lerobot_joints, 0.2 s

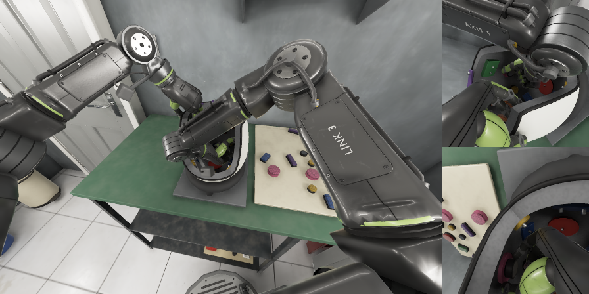R joints 117 1 -129 97 88 -100 -27, 469 -166 156, 39 -92 4, 4 -3 -100, 25, tips 15 19 124, 15 74 125, 7 43 70, -10 41 62, -22 40 56. L joints 100 15 -74 72 106 -82 -67, 531 -19 249, 42 1 -91, 46 86 22, 26, tips 11 -21 124, 28 -62 125, 3 -62 125, -10 -43 56, -22 -41 51. Torso joints 440. Base. Camera 105 -19 510, 71 -18 -68, -24 -97 0
{"right_j1.pos": 116.7, "right_j2.pos": 0.9, "right_j3.pos": -128.7, "right_j4.pos": 97.4, "right_j5.pos": 87.8, "right_j6.pos": -100.4, "right_j7.pos": -26.8, "right_grip.pos": 26, "right_thumb_x.pos": 14.7, "right_thumb_y.pos": 18.9, "right_thumb_z.pos": 124.5, "right_index_x.pos": 15.1, "right_index_y.pos": 74.4, "right_index_z.pos": 125.3, "right_middle_x.pos": 6.7, "right_middle_y.pos": 42.9, "right_middle_z.pos": 70.3, "right_ring_x.pos": -9.7, "right_ring_y.pos": 40.9, "right_ring_z.pos": 62.2, "right_little_x.pos": -21.5, "right_little_y.pos": 39.6, "right_little_z.pos": 56.0, "left_j1.pos": 99.8, "left_j2.pos": 15.2, "left_j3.pos": -73.8, "left_j4.pos": 72.0, "left_j5.pos": 105.8, "left_j6.pos": -82.2, "left_j7.pos": -66.9, "left_grip.pos": 27, "left_thumb_x.pos": 10.9, "left_thumb_y.pos": -21.2, "left_thumb_z.pos": 123.6, "left_index_x.pos": 28.2, "left_index_y.pos": -62.0, "left_index_z.pos": 125.3, "left_middle_x.pos": 2.6, "left_middle_y.pos": -62.2, "left_middle_z.pos": 125.5, "left_ring_x.pos": -10.2, "left_ring_y.pos": -42.7, "left_ring_z.pos": 55.7, "left_little_x.pos": -21.8, "left_little_y.pos": -41.4, "left_little_z.pos": 51.2, "t1.pos": 440.2, "forward.pos": 0.0, "left.pos": 0.0, "turn_left.pos": 0.0}

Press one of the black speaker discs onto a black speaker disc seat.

{"right_j1.pos": 116.3, "right_j2.pos": 0.2, "right_j3.pos": -128.4, "right_j4.pos": 96.3, "right_j5.pos": 87.9, "right_j6.pos": -100.6, "right_j7.pos": -27.3, "right_grip.pos": 26, "right_thumb_x.pos": 15.1, "right_thumb_y.pos": 18.0, "right_thumb_z.pos": 124.5, "right_index_x.pos": 15.0, "right_index_y.pos": 74.2, "right_index_z.pos": 125.3, "right_middle_x.pos": 5.7, "right_middle_y.pos": 43.3, "right_middle_z.pos": 73.8, "right_ring_x.pos": -9.7, "right_ring_y.pos": 40.9, "right_ring_z.pos": 64.1, "right_little_x.pos": -21.5, "right_little_y.pos": 39.6, "right_little_z.pos": 58.0, "left_j1.pos": 99.7, "left_j2.pos": 15.0, "left_j3.pos": -73.9, "left_j4.pos": 72.0, "left_j5.pos": 105.7, "left_j6.pos": -82.3, "left_j7.pos": -67.5, "left_grip.pos": 12, "left_thumb_x.pos": 18.9, "left_thumb_y.pos": -76.2, "left_thumb_z.pos": 93.5, "left_index_x.pos": 21.2, "left_index_y.pos": -42.0, "left_index_z.pos": 117.3, "left_middle_x.pos": 5.5, "left_middle_y.pos": -39.5, "left_middle_z.pos": 113.6, "left_ring_x.pos": -10.6, "left_ring_y.pos": -42.1, "left_ring_z.pos": 55.8, "left_little_x.pos": -21.1, "left_little_y.pos": -40.6, "left_little_z.pos": 52.1, "t1.pos": 440.1, "forward.pos": 0.0, "left.pos": 0.0, "turn_left.pos": 0.0}
